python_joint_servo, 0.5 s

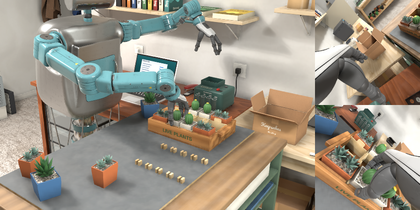R joints 83 12 -70 50 99 -72 -59, 590 -31 81, 0 1 -100, 1 100 1, 56, tips 15 11 125, 21 82 126, 4 82 126. L joints 93 82 -60 114 80 -82 32, 468 400 264, 0 0 -100, -100 0 0, 96, tips 15 12 123, 21 -106 124, 4 -106 125. Torso joints 299. Base. Camera 1350 -1190 695, -55 75 -37, 80 60 1
right.servo_j([1.443, 0.207, -1.216, 0.876, 1.732, -1.258, -1.026])
right.gripper.move(0.056)
right.move_thumb(0.015, 0.011, 0.125)
right.move_index(0.021, 0.082, 0.126)
right.move_middle(0.004, 0.082, 0.126)
left.servo_j([1.618, 1.423, -1.050, 1.991, 1.393, -1.424, 0.550])
left.gripper.move(0.096)
left.move_thumb(0.015, 0.012, 0.123)
left.move_index(0.021, -0.106, 0.124)
left.move_middle(0.004, -0.106, 0.125)
torso.move(0.299)
base.move(0.000, 0.000, 0.000)

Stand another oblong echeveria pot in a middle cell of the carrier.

right.servo_j([1.537, 0.237, -1.173, 0.945, 1.741, -1.348, -0.923])
right.gripper.move(0.061)
right.move_thumb(0.015, 0.008, 0.125)
right.move_index(0.021, 0.085, 0.126)
right.move_middle(0.004, 0.085, 0.126)
